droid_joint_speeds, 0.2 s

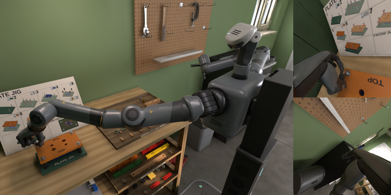R joints 47 104 -60 133 43 -97 105, 475 -470 141, -5 -36 -93, 49 -82 29, 96, tips 17 -13 122, 29 106 123, 6 107 125, -18 107 121. L joints 47 67 -12 31 52 -59 6, 564 782 85, 0 0 -100, -76 -65 0, 1, tips 17 -33 107, 25 -57 109, 6 -45 65, -13 -42 58. Torso joints 631. Base. Camera -226 828 687, 64 -59 -49, -67 -74 1

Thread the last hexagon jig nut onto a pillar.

[-0.10, -0.01, 0.09, 0.00, -0.01, 0.00, 0.01, 0.00, 0.000, 0.000, 0.000, 0.000, 0.000, 0.000, 0.000, 0.000, 0.000, 0.000, 0.000, 0.000, -0.06, -0.01, 0.08, 0.06, -0.05, -0.01, 0.02, 1.00, 0.000, 0.000, 0.000, 0.000, 0.000, 0.000, 0.000, 0.000, 0.000, 0.000, 0.000, 0.000, 0.001, 0.000, 0.000, 0.00]
